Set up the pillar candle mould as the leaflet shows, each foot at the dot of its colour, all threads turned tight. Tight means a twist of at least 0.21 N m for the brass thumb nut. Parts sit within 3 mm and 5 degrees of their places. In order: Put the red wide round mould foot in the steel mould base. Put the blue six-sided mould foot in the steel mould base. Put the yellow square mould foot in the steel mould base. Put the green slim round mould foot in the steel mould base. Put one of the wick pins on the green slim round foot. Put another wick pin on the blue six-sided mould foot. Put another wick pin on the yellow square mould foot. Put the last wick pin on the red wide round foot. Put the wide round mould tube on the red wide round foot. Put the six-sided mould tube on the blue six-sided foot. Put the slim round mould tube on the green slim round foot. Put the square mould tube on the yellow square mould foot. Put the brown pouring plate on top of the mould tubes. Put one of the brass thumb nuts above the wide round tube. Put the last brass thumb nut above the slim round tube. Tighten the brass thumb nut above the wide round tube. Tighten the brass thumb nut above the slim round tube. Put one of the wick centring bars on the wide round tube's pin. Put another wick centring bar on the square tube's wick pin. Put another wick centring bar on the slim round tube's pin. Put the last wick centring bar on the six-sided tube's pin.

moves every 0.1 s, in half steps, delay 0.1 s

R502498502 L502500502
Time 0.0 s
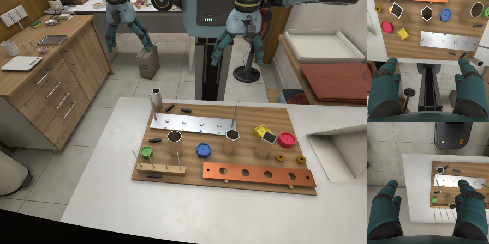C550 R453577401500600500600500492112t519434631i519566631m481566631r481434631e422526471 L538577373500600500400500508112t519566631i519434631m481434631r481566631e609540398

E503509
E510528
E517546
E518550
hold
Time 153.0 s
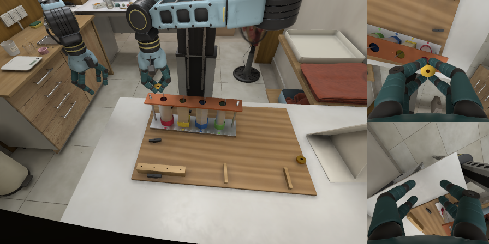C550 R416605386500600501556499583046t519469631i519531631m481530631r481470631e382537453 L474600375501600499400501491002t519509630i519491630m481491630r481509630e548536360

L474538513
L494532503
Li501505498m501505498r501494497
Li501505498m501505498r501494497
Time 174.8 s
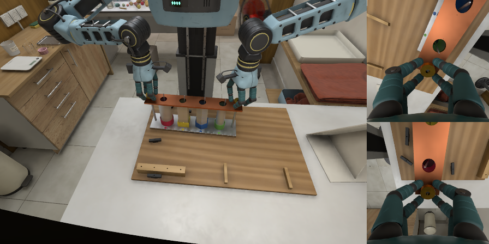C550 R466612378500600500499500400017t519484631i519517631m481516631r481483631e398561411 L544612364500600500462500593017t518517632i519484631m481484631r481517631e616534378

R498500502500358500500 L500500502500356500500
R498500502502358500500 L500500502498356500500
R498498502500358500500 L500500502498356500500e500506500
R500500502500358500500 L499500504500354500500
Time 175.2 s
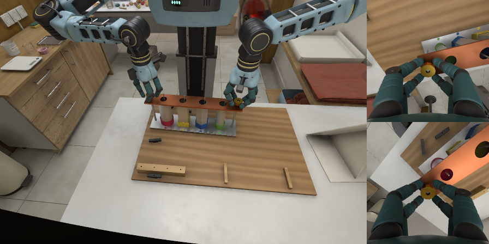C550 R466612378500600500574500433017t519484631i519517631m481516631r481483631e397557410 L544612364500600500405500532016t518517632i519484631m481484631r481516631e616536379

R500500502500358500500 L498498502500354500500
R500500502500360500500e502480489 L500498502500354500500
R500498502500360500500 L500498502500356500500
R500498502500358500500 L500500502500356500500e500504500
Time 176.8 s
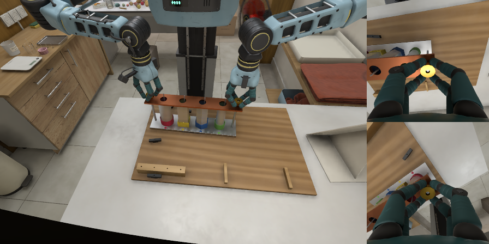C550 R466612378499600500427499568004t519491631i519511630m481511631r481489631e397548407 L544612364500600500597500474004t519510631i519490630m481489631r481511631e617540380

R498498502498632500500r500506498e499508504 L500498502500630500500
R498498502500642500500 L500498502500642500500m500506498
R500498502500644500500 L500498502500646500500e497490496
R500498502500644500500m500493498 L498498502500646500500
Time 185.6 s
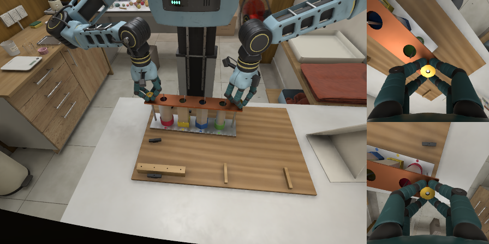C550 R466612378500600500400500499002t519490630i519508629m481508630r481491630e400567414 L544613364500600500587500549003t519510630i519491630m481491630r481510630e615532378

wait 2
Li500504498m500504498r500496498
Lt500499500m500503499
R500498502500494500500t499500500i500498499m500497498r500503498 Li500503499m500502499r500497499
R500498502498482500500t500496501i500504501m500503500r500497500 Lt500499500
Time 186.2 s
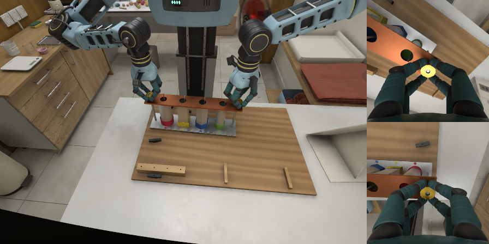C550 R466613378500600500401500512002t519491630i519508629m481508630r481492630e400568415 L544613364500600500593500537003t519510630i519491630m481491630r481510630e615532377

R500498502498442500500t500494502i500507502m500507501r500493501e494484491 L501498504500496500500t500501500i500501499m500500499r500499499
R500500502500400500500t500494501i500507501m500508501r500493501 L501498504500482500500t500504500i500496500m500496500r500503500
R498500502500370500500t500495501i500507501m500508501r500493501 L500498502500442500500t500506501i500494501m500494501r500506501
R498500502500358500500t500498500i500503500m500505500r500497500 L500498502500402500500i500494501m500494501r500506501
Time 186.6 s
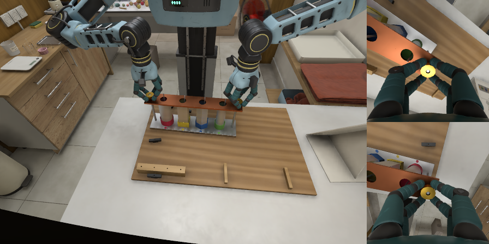C550 R466612378500600500401500483012t519485631i519514631m481513631r481486631e400567413 L544613364500600500592500540006t519511630i519490630m481489630r481511630e615532378

R498498502500356500500m500501500 L500500502500372500500i500495501m500495501r500505501e500506500
R500498502500356500500 L500500502498360500500i500498500m500498500r500502500
R500498502500356500500i500499500 L500500502498358500500i500499500m500499500
R500500502500354500500m500499500e494476491 L500498502498358500500e500504500
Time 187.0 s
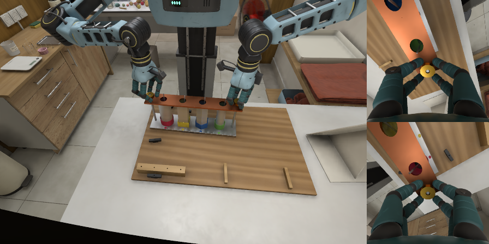C550 R466612378500600500448499415017t519483631i519517631m481517631r481483631e398563412 L544613364500600500548500588016t519516631i519484631m481484631r481516631e615533378

R500500502500354500500 L501500504500358500500
R498498502502356500500 L498498502500356500500
R498498502502356500500 L498500502500356500500
R498498502502356500500 L500498502498358500500e502506502
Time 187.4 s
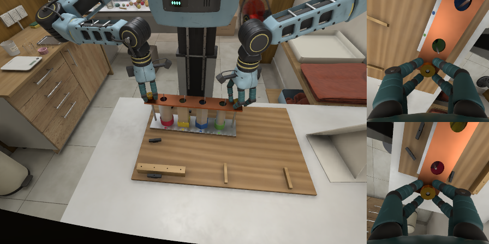C550 R466612378500600499531499405017t519483631i519516631m481516631r481483631e397559411 L544613365500600500465500594016t519516631i519484631m481484631r481516631e615534378

R500500502500356500500 L500500502498358500500
R500500502500356500500 L500498502498358500500
R500500502500354500500 L500500502500358500500e500506500
R500498502500354500500 L500500502500358500500
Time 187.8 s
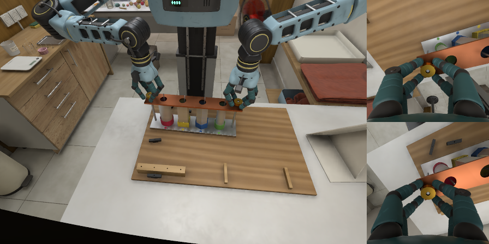C550 R466613378500600500593500462016t519483631i519516631m481516631r481483631e397556410 L544612364500600500406500535016t519516631i519484631m481484631r481516631e616536378

R500498502500354500500e500478490 L500500502500356500500
R500498502500356500500 L498498502500356500500
R500498502500356500500 L501498504500358500500
R500498502500356500500 L500498502498358500500e498504500
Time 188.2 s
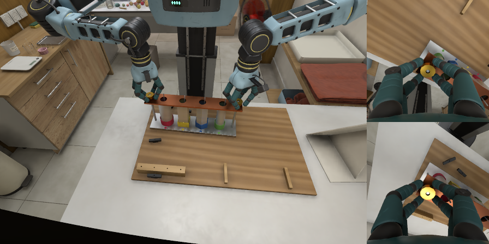C550 R466612378500600500589500547016t519483631i519516631m481516631r481483631e397553409 L544613364500600501412500452016t519516631i519484631m481484631r481516631e616537379

R500500502500356500500 L500500502498358500500
R498500502500356500500 L498500502500358500500
R498500502500356500500 L498500502500358500500
R500498502500354500500t500505500i500496500m500495500r500504500 L500498502500356500500t500495500i500505500m500504500r500496500e496506499
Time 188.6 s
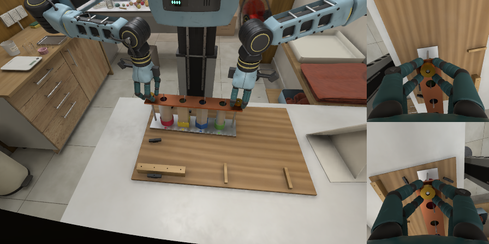C550 R466613378500600500522500597016t519483631i519516631m481516631r481483631e397550408 L544613364499600500478500402016t519516631i519484631m481484631r481516631e617538379

R500498502500354500500 L500500502500356500500
R500498502500364500500t500505500i500496500m500495500r500504500e501478492 L500500502500366500500t500495500m500504500r500496500
R498500502500410500500t500501500i500499500m500499500r500501500 L500500502500410500500t500499500i500501500m500501500r500499500
R500500502500468498500t500504499i500495498m500494498r500505498 L500498502500468500500t500496498i500505498m500506498r500495498
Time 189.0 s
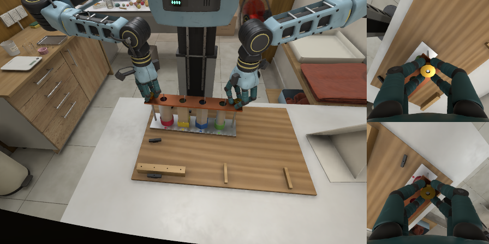C550 R466612378499600500441499580009t519488631i519513631m481512631r481487631e397548407 L544613364500600500559500419008t519512631i519488631m481487631r481513631e617539380

R498500502500542500500t500505498i500492497m500492497r500508497 L498498502500538500500t500495498i500508497m500508497r500492497
R500498502500598500500t500504498i500494498m500494497r500506498 L498498502500590500500e497494496
R500498502500632500500i500496499m500495498r500503499 L498500502500620500500
R500498502500642500500t500503499m500495498r500504499 L500498502500630500500t499497499m500505498
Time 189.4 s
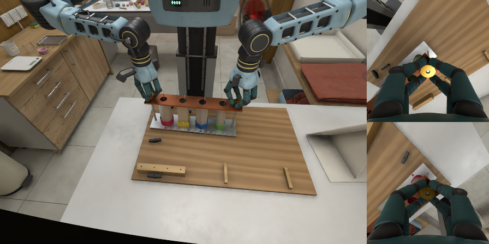C550 R466613378500600500446500584003t519490630i519509630m481510630r481490630e397548407 L544613364500600500555500417001t519509630i519491630m481490630r481510630e617540380

R500498502500644500500t499504499i500496499m500494498 L500498502500632500500m500505498e497488496
R500500502500644500500i500495498m500493497r500505498 L500498502500632500500
R500500502500646500500 L498498502500632500500
R500500502500646500500i500495498r500505498 L498498502500632500500
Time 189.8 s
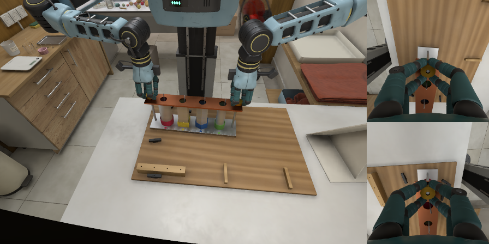C550 R466613378500600501528499596003t519491630i519509630m481510630r481490630e397551408 L544613364500600500480500402000t519508630i519491630m481491630r481510630e617538379

R500498502500646502500m500493497 L498498502500632500500
R498498502500644502500e502512502 L498498502500632500500e497492496
R498498502500644500500 L498498502500632500500
R498500502500644500500 L498498502500632500500
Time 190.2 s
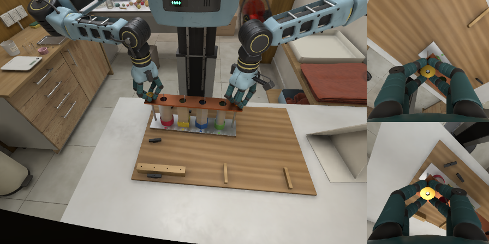C550 R466613378500600501591500541002t519491631i519509630m481509630r481490630e397554409 L544613364500600501417500445000t519508630i519491630m481491630r481510630e616537379

R498500502500646500500 L501498504500632500500
R498498502500646500500 L501498504500632500500e497490496
R498498502500646500500 L501498504500632500500
R498500502498644500500 L498498502500632500500
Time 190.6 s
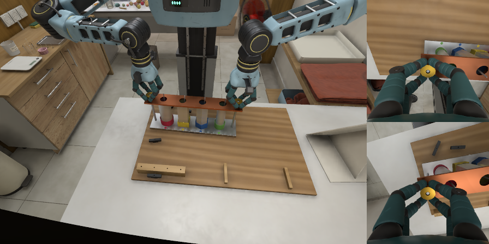C550 R466613378500600501590500457002t519491631i519509630m481509630r481491630e397557410 L544613364500600500402500521000t519508630i519491630m481491630r481510630e616536378

R500500502498644500500e503516504 L498500502500632500500
R498498502498644500500 L498498502500632500500e495490497
R498498502500646500500 L500498502500632500500
R498500502500646500500 L500498502500632500500
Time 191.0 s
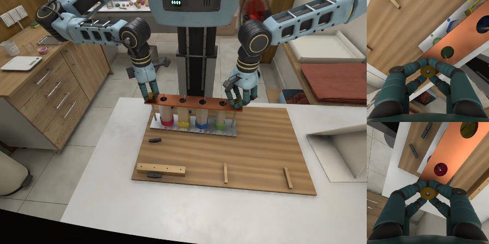C550 R466613378500600500526500403002t519491631i519509630m481509630r481491630e397559411 L544613364500600500446500584000t519508630i519491630m481491630r481510630e616535378

R500500502500646500500 L501500504500632500500
R500500502500644500500 L500498502500632500500
R500498502500644500500 L500498502502632500500e495488497
R501498504498644500500e505522505 L500498502500632498500
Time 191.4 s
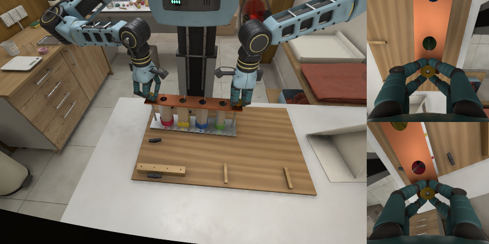C550 R466613377500600500442500418002t519491631i519509630m481509630r481491630e399563412 L544613364500600500521500598000t519508630i519491630m481491630r481510630e616534378

R501498504498646500500 L500498502500632498500
R500500502500638500500 L500498502500624500500
R500500502500598500500 L500498502500588500500
L500498502500546500500
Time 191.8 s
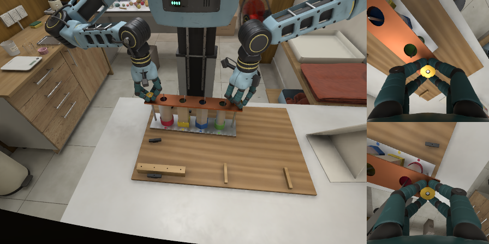C550 R466613378500600500400500490002t519491631i519509630m481509630r481491630e399567414 L544613364500600500584500554000t519508630i519492630m481491630r481510630e615532378

hold
Rt500502499i500497499m500496499r500503499
hold
Ri500498499m500497499r500502499 Li500505498
R500498502500494500500t500501500i500499500m500498500r500501500 L500498502500494500500t499500500i500502499m500502499r500498499
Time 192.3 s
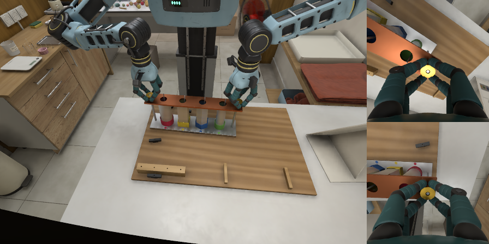C550 R466613378500600500401500512002t519491630i519509630m481510631r481490630e400568414 L544613364500600500593500536000t519508630i519492630m481491630r481510630e615532378

R500498502500482500500t500499500i500501500m500501500r500499500 L500498502500482500500t499505501i500497501m500497501r500503501
R500498502500442500500t500497500i500503500m500503500r500497500 L500498502500442500500t500508501i500493501m500493501r500506501
R500500502500400500500t500495500i500504500m500504500r500496500 L500500502500398500500t500508501i500492501r500506501e498502498
R500500502500370500500m500503499 L500500502500366500500t500506501i500493501m500494501r500506501
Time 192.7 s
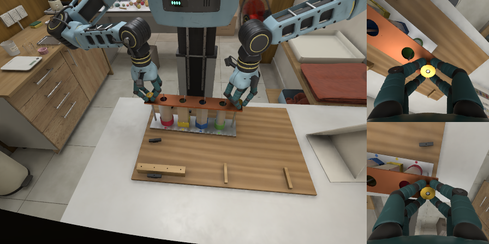C550 R466613378500600500400500493007t519489631i519512631m481512631r481488630e400568414 L544613364500600500584500554010t519514631i519488631m481487631r481513630e615533378

R498500502500358500500m500503499e492472489 L500500502500356500500t500502500m500498500
R498500502500356500500r500500499 L500500502500352500500i500499500r500501500
R498498502500356500500m500501500r500500499 L500498502498352500500t500499500
R500498502500356500500t500499500i500501500m500501501r500499500 L500498502498352500500e498508500
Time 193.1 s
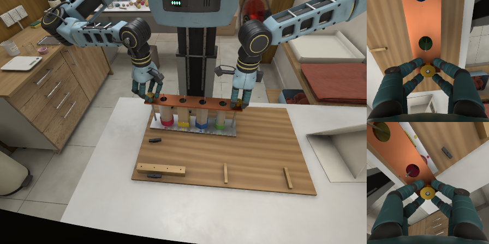C550 R466613378500600500439500421013t519485631i519514631m481515630r481486630e399564412 L544613364500600500515500599018t519517631i519483631m481484631r481517631e615534378

R500498502500354500500i500502500r500498501 L501498504498352500500
R500500502500354500500 L499500504500352500500
R498500502502354500500m500501500 L499500504500352500500e500506500
R500498502502356500500 L498500502500354500500
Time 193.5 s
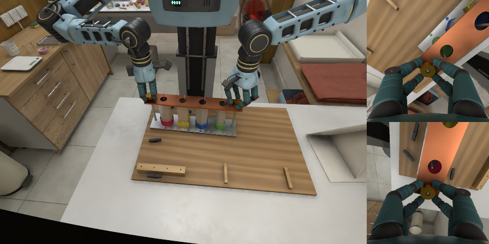C550 R466613378500600499521500402015t519484631i519515631m481516631r481485630e398560411 L544613365500600500433500574017t519516631i519483631m481484631r481517631e616535378

R500498502500356500500 L500498502498354500500
R500498502500356500500e496476491 L500500502498352500500
R500500502500356500500 L500500502498352500500
R498500502500356500500 L500500502500352500500e498502498
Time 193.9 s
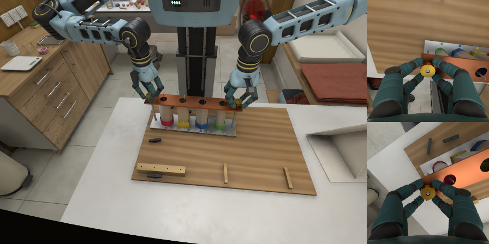C550 R466613378500600500588500452016t519484631i519516631m481516631r481485631e397557410 L544613364500600500400500495017t519516631i519483631m481484631r481517631e616537379

R498500502500356500500 L500498502500352500500
R500498502500354500500 L500498502500352500500
R500498502500354500500 L500498502500352500500
R500498502500354500500 L500500502500352500500
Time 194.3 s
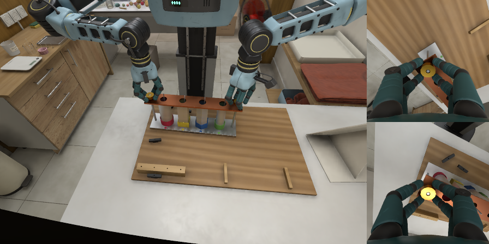C550 R466613378500600500593500536016t519484631i519516631m481516631r481485631e397554409 L544613364500600500441500420017t519516631i519483631m481484631r481517631e616537379

R500498502500356500500t500504500i500496500m500496500r500504500 L498500502500352500500t500494500i500505500m500504500r500495500e498506498
R500500502500356500500 L498500502500354500500
R500500502500364500500t500504500m500496500e501480492 L498498502500362500500m500504500
R500500502500408500500t499501500m500498500r500501500 L500500502500408500500i500501500m500501500r500499500
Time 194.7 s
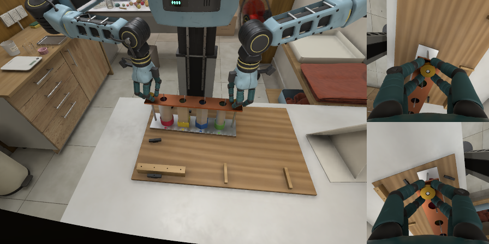C550 R466613378500600500533500594009t519488631i519513631m481513631r481487631e397551408 L544613364500600500524500403009t519512631i519487631m481487631r481513631e617539379

R500498502500468500500t499502499i500496498m500496498r500504498 L500498502500466500500t500495498i500506498m500506498r500494498
R498498502500540500500t500505498i500492497m500492497r500508497 L500500502500540500500t500494497i500508497m500508497r500492497
R498498502500594500500t500504499i500494498m500494498r500507498 L498500502500596500500t500496498i500505498m500505498r500495498
R498500502500626500500t500503499i500496499m500497499r500504499 L498498502500628500500t500497499i500504499m500504499r500496499e495492495
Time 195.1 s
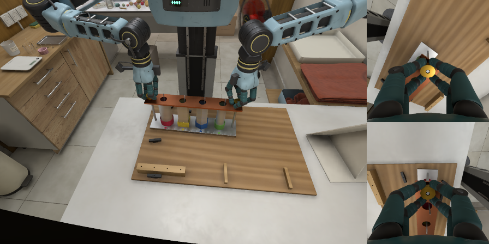C550 R466613378500600501520499598005t519490630i519510630m481510630r481490630e397550408 L544613364500600500537500407002t519509630i519490630m481490630r481510630e617539380

R500500502500636502500t500503499i500496499m500496499 L501498504500640500500i500505499m500504499r500496499
R500500502500638500500i500495498m500494498r500505498 L500498502500640500500t499497499i500506498r500495498
R500498502500638500500t500504499 L500498502500642500500t499496499i500507497m500505498r500494498e495488495
R498500502500640500500e501514506 L500498502500642500500i500506498
